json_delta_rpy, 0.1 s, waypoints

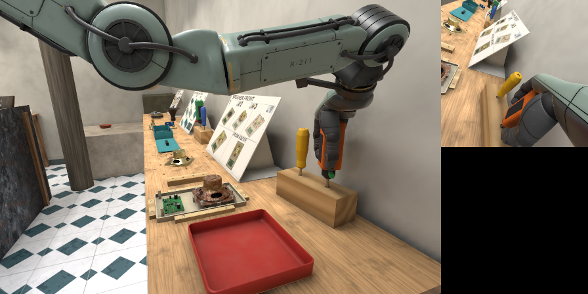R 761 192 143, 0 1 -100, 23 97 1, 57, tips 20 18 149, 27 94 150, 5 94 150, -16 94 146. Base. Camera 514 -307 310, 1 97 -26, 100 -2 -4

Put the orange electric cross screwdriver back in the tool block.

{"arm": {"position": {"x": -5.6, "y": -0.7, "z": 33.7}, "rotation": {"roll": -0.2, "pitch": -0.5, "yaw": -0.4}, "grip": 0.50, "thumb": {"thumb_x": -0.3, "thumb_y": 0.2, "thumb_z": 0.3}, "index": {"index_x": 0.0, "index_y": 0.1, "index_z": 0.0}, "middle": {"middle_x": 0.0, "middle_y": 0.1, "middle_z": 0.0}, "ring": {"ring_x": 0.1, "ring_y": -0.5, "ring_z": 0.0}}, "base": {"forward": 1.1, "left": 0.0, "turn_left": 0.0}}
